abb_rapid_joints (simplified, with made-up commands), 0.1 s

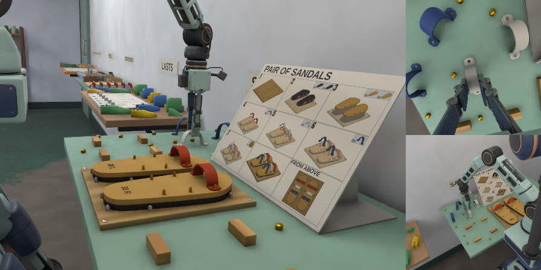R joints -12 50 9 90 -11 41 29, 553 176 49, 0 0 -100, -4 -100 0, 23. Torso joints 398. Base. Camera 122 -788 283, 42 88 -23, 91 -42 5
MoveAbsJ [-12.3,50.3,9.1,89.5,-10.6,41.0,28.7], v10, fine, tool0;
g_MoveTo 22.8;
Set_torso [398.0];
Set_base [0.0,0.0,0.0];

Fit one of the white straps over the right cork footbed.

MoveAbsJ [-11.1,45.3,7.7,96.2,-8.7,39.1,32.4], v300, fine, tool0;
g_MoveTo 18.1;
